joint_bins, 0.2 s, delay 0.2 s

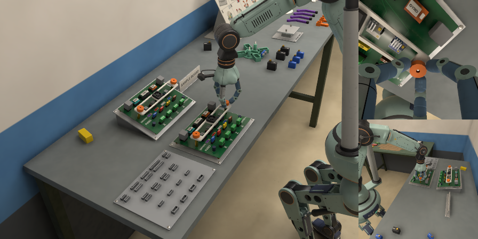R joints -54 17 96 -10 60 121, 285 388 67, -1 0 -100, 46 -89 -1, 24, tips 0 -21 146, 15 12 146, -15 13 147. Torso joints 154. Base. Camera -500 1229 820, 64 -50 -59, -65 -76 -6

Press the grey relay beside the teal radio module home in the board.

128 128 127 128 129 128 59 128 128 128 128 128 128 128 128 128 128 128 128 128
